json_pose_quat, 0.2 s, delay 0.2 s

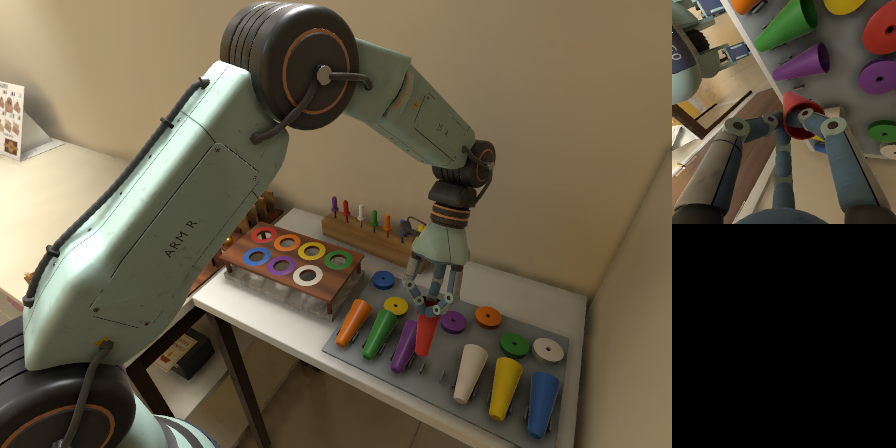R 426 -153 132, -45 -9 -89, 62 -75 -24, 1, tips 0 -6 145, 8 6 145, -8 4 144. Base. Camera 11 -340 644, 59 55 -60, 65 -76 -5
{"arm": {"position": [0.426, -0.153, 0.132], "rotation": [0.041, -0.905, -0.351, 0.235], "gripper": 0.001, "thumb": [0.000, -0.006, 0.145], "index": [0.008, 0.006, 0.145], "middle": [-0.008, 0.004, 0.144]}, "base": [0.000, 0.000, 0.000]}

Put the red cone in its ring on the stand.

{"arm": {"position": [0.425, -0.052, 0.165], "rotation": [0.039, -0.884, -0.440, 0.152], "gripper": 0.000, "thumb": [0.000, 0.000, 0.142], "index": [0.000, -0.001, 0.140], "middle": [-0.001, 0.001, 0.140]}}
